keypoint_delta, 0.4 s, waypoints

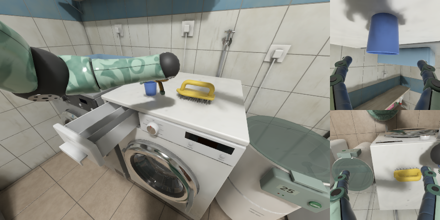R 141 -62 204, 0 100 0, -89 0 46, 83, tips 0 -50 96, 0 49 97. L -52 158 445, -34 52 79, -92 0 -40, 81, tips 0 46 96, 0 -46 97. Camera 1085, 0 56 83, 100 0 0

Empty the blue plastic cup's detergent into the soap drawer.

R500500500500500500500500500 L488529536517501508482501492t500489502i500516502
